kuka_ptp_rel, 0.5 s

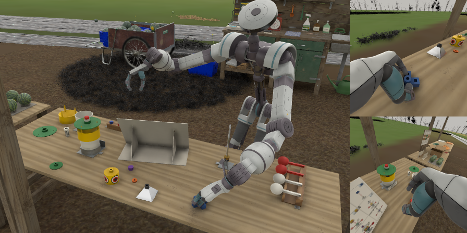R joints 58 57 -23 111 40 -90 79, 746 -421 341, 26 27 -93, 70 -71 -1, 50, tips 21 23 153, 30 93 154, 6 93 154. L joints 64 29 -23 45 72 -52 -6, 925 367 25, 1 -52 -85, -100 -3 1, 18, tips 24 -32 133, 25 -85 136, 9 -54 92. Torso joints 508. Base. Camera 1810 1162 1085, -60 -67 -45, -75 66 1

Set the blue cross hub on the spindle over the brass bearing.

R: PTP_REL {A1 0.07, A2 -0.03, A3 -0.02, A4 -0.01, A5 -0.01, A6 -0.04, A7 -0.01}
R: GRIP(50.3)
L: PTP_REL {A1 0.10, A2 -0.09, A3 0.13, A4 -0.29, A5 0.00, A6 -0.02, A7 -0.25}
